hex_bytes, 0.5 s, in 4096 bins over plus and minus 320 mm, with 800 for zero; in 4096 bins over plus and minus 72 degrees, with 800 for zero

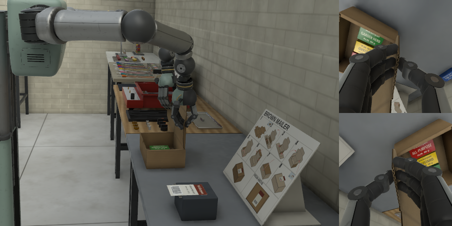R 80 416 1521, 7 98 21, -96 1 27, 0, tips 0 -8 144, 23 5 146, 0 6 146, -23 8 146. L 26 418 1815, 12 98 -17, 81 0 58, 0, tips 0 9 144, 23 -4 146, 0 -5 146, -23 -6 147. Base. Camera 1415, 1 24 97, 100 -5 0

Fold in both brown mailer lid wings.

7DF8A08068CB806BE3FFF8008008008008058068008008008007F67FB7E07628097367FF41EFF580080080080080080080080080080080B7F8800800800
